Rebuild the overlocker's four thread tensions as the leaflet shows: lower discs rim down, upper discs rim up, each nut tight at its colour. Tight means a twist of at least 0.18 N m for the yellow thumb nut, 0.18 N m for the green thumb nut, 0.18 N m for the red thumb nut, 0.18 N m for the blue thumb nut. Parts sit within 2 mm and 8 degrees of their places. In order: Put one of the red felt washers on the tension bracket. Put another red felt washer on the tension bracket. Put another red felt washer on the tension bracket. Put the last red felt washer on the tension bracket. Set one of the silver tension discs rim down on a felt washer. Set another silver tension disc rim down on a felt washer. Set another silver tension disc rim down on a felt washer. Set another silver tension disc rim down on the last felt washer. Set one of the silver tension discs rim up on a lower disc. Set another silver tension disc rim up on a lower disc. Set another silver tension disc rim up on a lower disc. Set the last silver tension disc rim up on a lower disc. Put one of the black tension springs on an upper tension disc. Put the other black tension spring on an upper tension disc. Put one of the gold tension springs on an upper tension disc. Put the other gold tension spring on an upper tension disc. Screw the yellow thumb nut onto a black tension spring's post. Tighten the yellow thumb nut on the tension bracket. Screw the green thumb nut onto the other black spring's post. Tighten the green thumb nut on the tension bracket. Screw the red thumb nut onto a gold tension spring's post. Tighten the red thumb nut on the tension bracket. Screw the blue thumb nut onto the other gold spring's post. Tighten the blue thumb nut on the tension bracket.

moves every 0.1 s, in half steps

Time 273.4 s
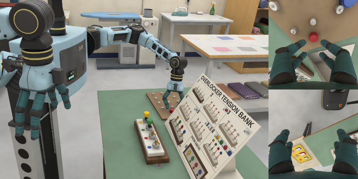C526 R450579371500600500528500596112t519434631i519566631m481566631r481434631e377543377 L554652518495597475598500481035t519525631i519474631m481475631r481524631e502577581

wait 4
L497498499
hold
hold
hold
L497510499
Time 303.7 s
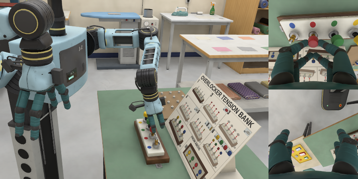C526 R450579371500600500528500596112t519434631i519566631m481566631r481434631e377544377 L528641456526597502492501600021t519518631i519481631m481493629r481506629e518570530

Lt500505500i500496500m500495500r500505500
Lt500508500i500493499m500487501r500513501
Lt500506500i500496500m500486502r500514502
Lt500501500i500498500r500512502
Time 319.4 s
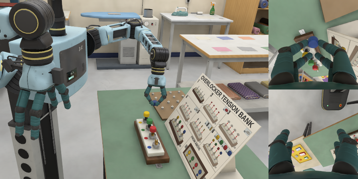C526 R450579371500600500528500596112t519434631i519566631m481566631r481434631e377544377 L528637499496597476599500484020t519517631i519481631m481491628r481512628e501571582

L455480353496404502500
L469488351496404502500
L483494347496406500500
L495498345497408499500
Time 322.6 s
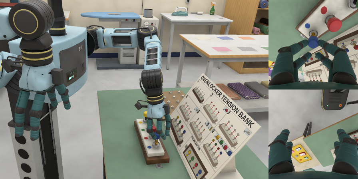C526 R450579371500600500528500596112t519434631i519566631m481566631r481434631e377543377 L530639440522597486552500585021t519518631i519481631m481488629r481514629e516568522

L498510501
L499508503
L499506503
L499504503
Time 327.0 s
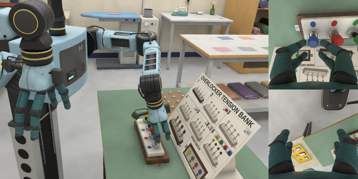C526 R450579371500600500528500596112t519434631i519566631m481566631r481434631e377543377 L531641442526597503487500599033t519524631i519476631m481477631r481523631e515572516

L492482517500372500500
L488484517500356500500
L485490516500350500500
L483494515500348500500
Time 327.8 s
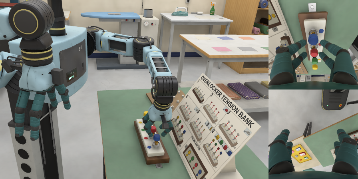C526 R450579371500600500528500596112t519434631i519566631m481566631r481434631e377543377 L526638445494597525403500478032t519524631i519476631m481476631r481524631e511576506

L482498495500348500500e505508506
L485498492500348500500
L488498488500346500500
L490498487500346500500
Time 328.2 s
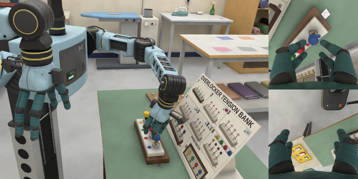C526 R450579371500600500528500596112t519434631i519566631m481566631r481434631e377543377 L523638443478597513451500413032t519524631i519476631m481476631r481524631e513577509

L493498486501346502500
L496498486499346503500
L500498487498346501500
L505498487498346501500
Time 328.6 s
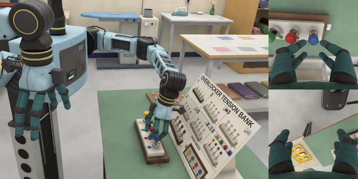C526 R450579371500600501528499596112t519434631i519566631m481566631r481434631e376543377 L523638440476597492531500405032t519524631i519476631m481476631r481524631e516578517

L507498488498346501500
Re503500501 L510498489499346503500e509476542
L512498492499346503500
L514498493498346501500
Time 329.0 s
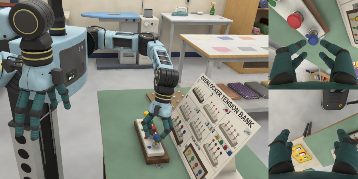C526 R450579371500600500528500596112t519434631i519566631m481566631r481434631e377543377 L525638438490597477592500460032t519524631i519476631m481476631r481524631e517575525

L515498499498346501500
L517498503498346501500
L516502506498346501500
L516506510498346501500
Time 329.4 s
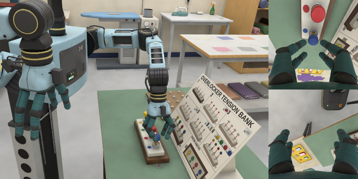C526 R450579371500600500528500596112t519434631i519566631m481566631r481434631e377543378 L528638438510597477591500541032t519524631i519476631m481476631r481524631e517569526

L512510512497346499500
L511510515497354499500t500495500i500506500m500506500r500495500
L506508513499388498500t500490500i500510500m500510500
L504504509500430500500t500495500i500505500m500505500r500495500
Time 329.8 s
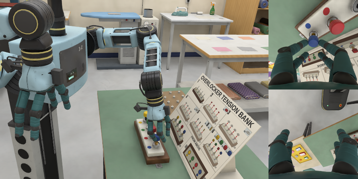C526 R450579371500600500528500596112t519434631i519566631m481566631r481434631e377543377 L530640440523597488545500589024t519520631i519480631m481480631r481521631e516567520

L501502506500466500500t500501500i500505500m500505500r500495500
Li500500499m500503500r500495500
Lt500497499i500504499m500503499r500497499
L499498503500508500500t500491497i500511496m500509496r500492496
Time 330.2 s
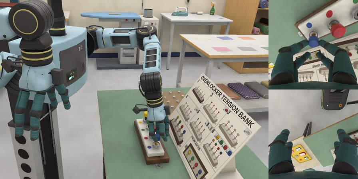C526 R450579371500600500528500596112t519434631i519566631m481566631r481434631e377543378 L530640440524597492532500595022t519519631i519482631m481486631r481515631e515567519

L495498498500550500500t500486496i500518493m500515493r500486494
L492498493500598500500t500486495i500521491m500516492r500484493
L487498491500636500500m500511495r500489495e510512535
L485498492500654500500
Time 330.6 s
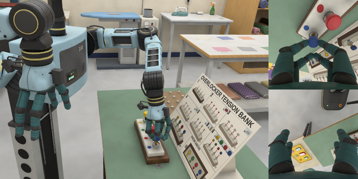C526 R451579371500600500528500596112t519434631i519566631m481566631r481434631e377543378 L530641439519597484566500575019t519517630i519483631m481495626r481507627e516568522

L481498493497662499500
L479498497497664499500
L479498503498666501500
L479498508498666501500
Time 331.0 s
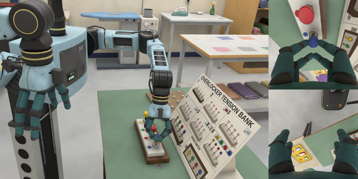C526 R450579371500600500528500596112t519434631i519566631m481566631r481434631e377543378 L526641437499597475600500497019t519517630i519483631m481495627r481507627e517573526

L481498511498666501500
L483498515497666499500
L486498518497666499500
L490498520498666501500
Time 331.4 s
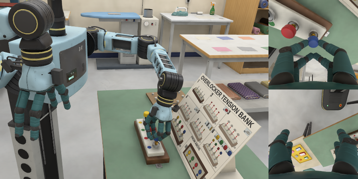C526 R450579371500600500528500596112t519434631i519566631m481566631r481434631e377543378 L523641439479597485560500420019t519517630i519483631m481495627r481507627e517578521

L492498521500666500500
L497498521500666500500
L501498521500666500500
L506498522500666500500
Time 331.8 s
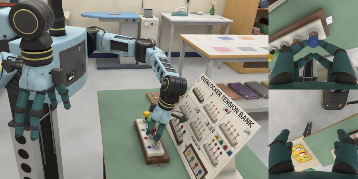C526 R450579371500600500528500596112t519434631i519566631m481566631r481434631e377543378 L523641442475597507474500403019t519517630i519483631m481495627r481507627e514579512

L509498518500664500500
L512498516500664500500
L515498513500664500500
L517496508500666500500
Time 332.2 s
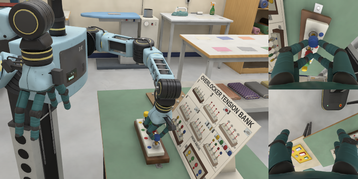C526 R450579371500600500528500596112t519434631i519566631m481566631r481434631e377543378 L525641445489597523409500459019t519517630i519483631m481495627r481507627e511577506

L517496503500666500500
L518498500502666499500
L515498495502664499500
L514498491500664500500
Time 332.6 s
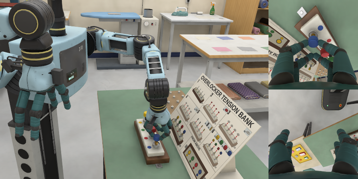C526 R450579371500600500528500596112t519434631i519566631m481566631r481434631e377543378 L529641445515597521417500556018t519517630i519483631m481495627r481507627e512575508

L512498488500664500500
L509496487500658500500t500491497i500515494m500506497r500494497
L504496489500620500500t500497499i500505498m500502499r500498499
L501496493500574500500t500501500i500499500m500499500r500501500
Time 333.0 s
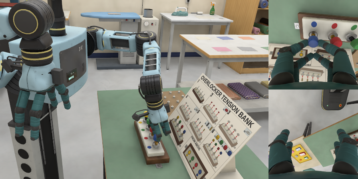C526 R450579371500600500528500596112t519434631i519566631m481566631r481434631e377543378 L531641442525597505481500598020t519518631i519482631m481494627r481507627e515572514

L499498498t500503500i500497500m500497500r500503500
L498498501500514500500t500505500i500495500m500495500r500505500
Lt500506500i500494500m500488502r500511502
Li500496500m500487503r500512503
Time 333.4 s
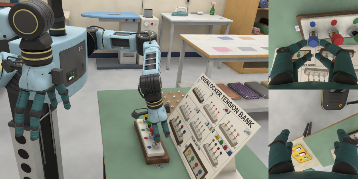C526 R450579371500600500528500596112t519434631i519566631m481566631r481434631e377543377 L531640442526597502491500600031t519524631i519477631m481487628r481514628e515572516

Lt500501500m500488503r500510503
Lr500507502
L499498503500492500500m500495501
L497494508500452500500m500497501
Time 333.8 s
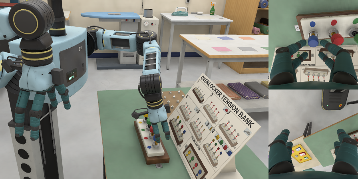C526 R450579371500600500528500596112t519434631i519566631m481566631r481434631e377543377 L531640442526597503489500599032t519524631i519476631m481478630r481523631e515572516

L495490513500408500500
L492488517500372500500
L488488517500356500500r500501500
L484490514500350500500
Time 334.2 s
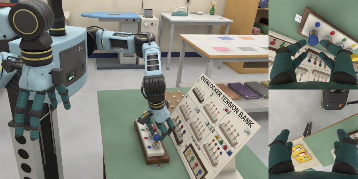C526 R450579371500600500528500596112t519434631i519566631m481566631r481434631e377543378 L530639444520597516438500578032t519524631i519476631m481476631r481523631e513573511

L482494513499348498500
L481496511501348497500
L481498507502348499500
L481498502500348500500e497512488
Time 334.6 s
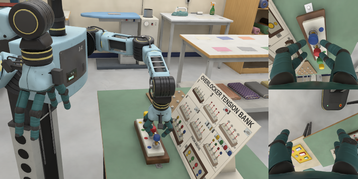C526 R450579371500600500528500596112t519434631i519566631m481566631r481434631e377543378 L526638446499597526400500497032t519524631i519476631m481476631r481524631e511575506

L481500498500348500500e500510500
L482498495500348500500
L483500492500346500500
L486498489500346500500
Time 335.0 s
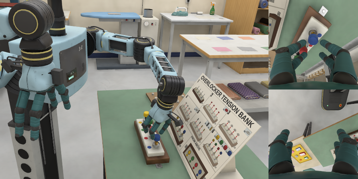C526 R450579371500600500528500596112t519434631i519566631m481566631r481434631e377543378 L523638444481597516435500424032t519524631i519476631m481476631r481524631e512577508

L490500487500346500500
L493498486500348500500
L498498486499348503500
L502498486499346503500
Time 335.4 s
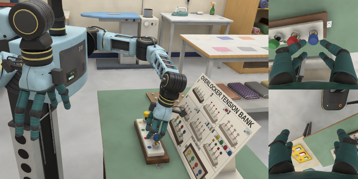C526 R450579371500600501528500596112t519434631i519566631m481566631r481434631e377543378 L523638441475597497512500401032t519524631i519476631m481476631r481524631e515578515

L505498487499346503500
L507498488498346501500
L510498489498346501500e510474540
L512498492498346501500
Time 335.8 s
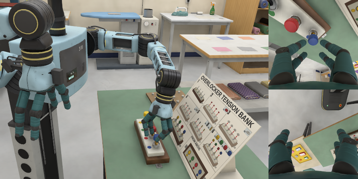C526 R450579371500600501528500596112t519434631i519566631m481566631r481434631e377543378 L524638438486597479582500443032t519524631i519476631m481476631r481524631e517576524

L514498496499348503500
L515498499498348501500
L517498503498348501500
L516502506498346501500
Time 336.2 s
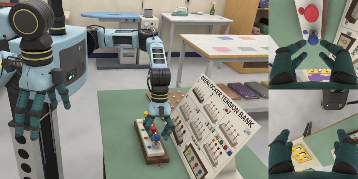C526 R450579371500600500528500596112t519434631i519566631m481566631r481434631e376543377 L528639438506597475598500522032t519524631i519476631m481476631r481524631e517570526

L515506508498346501500
L513508514498346501500
L511510515499354498500t500495500i500506500m500505500r500495500e486480456
L506508513499388498500t500499500i500502500m500502500r500499500e487488459
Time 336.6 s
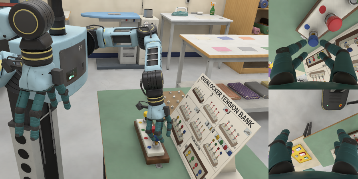C526 R450579371500600500528500596112t519434631i519566631m481566631r481434631e376543377 L530640439520597485559500581031t519523631i519476631m481477631r481523631e516566521

L502504510499430498500t500496499i500508498m500508498r500492498e491492471
Lt500496500i500505500m500504500r500496500
hold
L500500504500496500500t500502501i500498501m500503501r500498501
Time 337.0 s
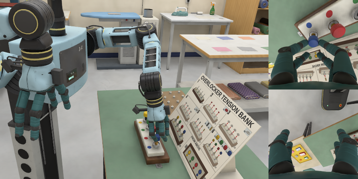C526 R450579371500600500528500596112t519434631i519566631m481566631r481434631e377543378 L530640440525597492532500595023t519520631i519481631m481482630r481518630e515565518

L499500503500506500500m500503501r500497501
L496500497500548500500r500496501
L492500493500598500500t500494498i500509497m500506498r500495498
L487498491500636500500t500488496i500517494m500512494r500488494
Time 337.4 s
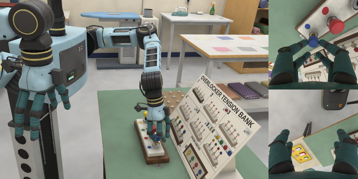C526 R450579371500600501528500596112t519434631i519566631m481566631r481434631e377543378 L530641439521597486558500582021t519519630i519482631m481487630r481513630e515566520

L485498492500656500500t500485495i500522492m500517492r500484492
L481498493498662501500
L480498496498664501500m500508496
L480498500498666501500
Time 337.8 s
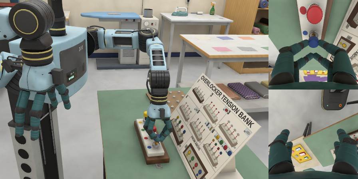C526 R451579371500600500528500596112t519434631i519566631m481566631r481434631e377543378 L527641437502597475600501509019t519518630i519483631m481495627r481506627e517571526

L480498505497666499500
L480498509497666499500
L482498513497666499500
L486498518498666501500
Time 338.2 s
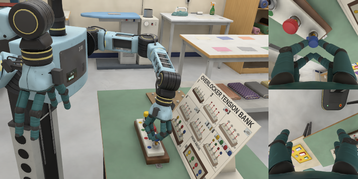C526 R450579371500600500528500596112t519434631i519566631m481566631r481434631e377543378 L524641439481597483569500428019t519517630i519483631m481495627r481506627e517577523

L489498519498666501500
L492498521500666500500
L495498522500666500500
L501498521500666500500
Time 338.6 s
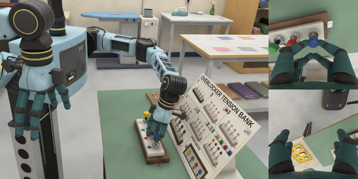C526 R450579371500600500528500596112t519434631i519566631m481566631r481434631e377543378 L523641442475597504486500401018t519517630i519483631m481495627r481506627e515579514

L506498522500666500500
L509498518500666500500
L512498516500664500500
L515498513500664500500
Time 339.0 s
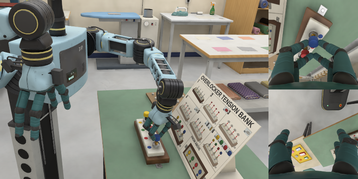C526 R450579371500600500528500596112t519434631i519566631m481566631r481434631e377543378 L525641445487597522414500449018t519518630i519483631m481495627r481506627e512578507

L516498510500666500500
L518498505500666500500
L518498500502666499500
L516496497502664499500
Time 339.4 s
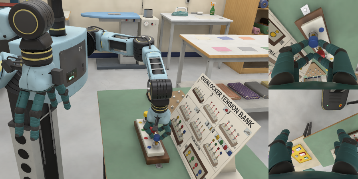C526 R450579371500600500528500596112t519434631i519566631m481566631r481434631e377543378 L528641445509597524407500536018t519518630i519483631m481495627r481506627e512575507

L514498493502664499500e513476532
L512498488500664500500e515478537
L509498487500658500500t499491498i500515494m500506498r500494498
L505498491500620500500t500497499i500505498m500502499r500498499
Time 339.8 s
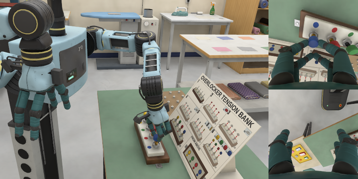C526 R450579371500600501528500596112t519434631i519566631m481566631r481434631e377543378 L530641443525597508467500595019t519518630i519483631m481494627r481506627e514572512

L502498495500574500500t500501500i500499500m500499500r500501500
Lt500503500i500497500m500497500r500503500
L500498500500514500500t500505500i500496500m500495500r500505500
Lt500507500i500495500m500488502r500511502
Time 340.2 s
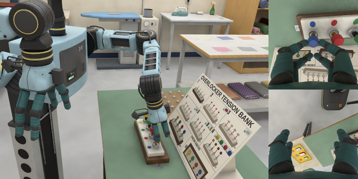C526 R451579371500600500528500596112t519434631i519566631m481566631r481434631e377543377 L531641442526597503489500599025t519521630i519480631m481492627r481509627e515571515

Lt500503500m500487503r500512503
Li500498500m500489503r500511503
Lm500493502r500507502
L497498504500490500500t499500501m500495501r500504501
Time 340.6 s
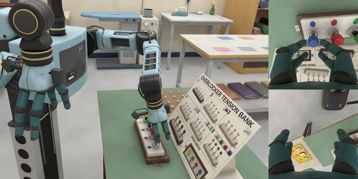C526 R450579371500600500528500596112t519434631i519566631m481566631r481434631e377543377 L531641442526597502490500600032t519524630i519476631m481479630r481521630e515571516

L495494509500450500500r500503501
L493490514500402500500
L491486518500364500500
L488486517500344500500
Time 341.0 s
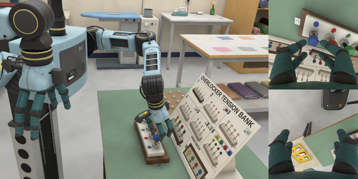C526 R450579371500600500528500596112t519434631i519566631m481566631r481434631e377543378 L530639444521597515443500582032t518524631i519476631m481476631r481524631e514571512

L483490515500338500500
L482494513500336500500
L480498509500336500500
L478498506500336500500
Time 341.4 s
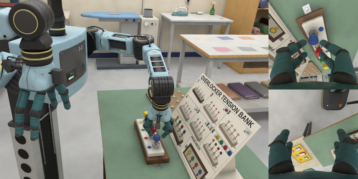C526 R450579371500600500528500596112t519434631i519566631m481566631r481434631e377543378 L527638445501597525400500507032t518524631i519476631m481476631r481524631e511574507

L479500501502336499500
L480500496500336500500
L483500492500336500500
L486498489500336500500
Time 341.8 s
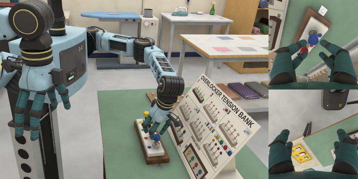C526 R450579371500600500528500596112t519434631i519566631m481566631r481434631e377543378 L524639444481597517432500427032t518524631i519476631m481476631r481524631e512577508

L489498485500336500500
L492498484501336502500e520496551
L497498484501334502500e518494558
L501498484499334503500
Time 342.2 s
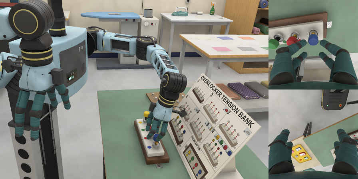C526 R450579371500600500528500596112t519434631i519566631m481566631r481434631e377544378 L523639441475597499503500400032t518524631i519476631m481476631r481524631e515577515

L506498484498334501500
L509498487498336501500
L511498490498336501500
L514496493498336501500
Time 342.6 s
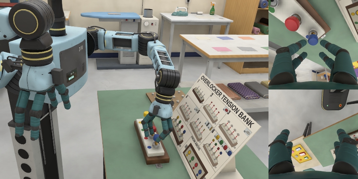C526 R450579371500600501528500596112t519434631i519566631m481566631r481434631e377543377 L524639438486597480580500440032t518524631i519476631m481476631r481524631e517575524

L516498497498336501500
L518498500498334501500
L516502506496334502500
L516506510498334501500
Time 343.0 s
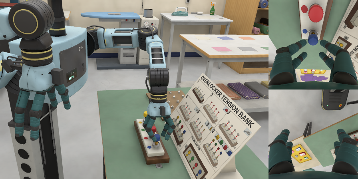C526 R450579371500600500528500596112t519434631i519566631m481566631r481434631e377543377 L528639438507597476597499526032t518524631i519476631m481476631r481524631e517569525

L513510514498336501500e487468459
L512510516497342499500t500494500i500505500m500505501r500495500e485474450
L508508512499380498500m500510501
L504504509499426498500t500494500i500505500m500507500r500495500
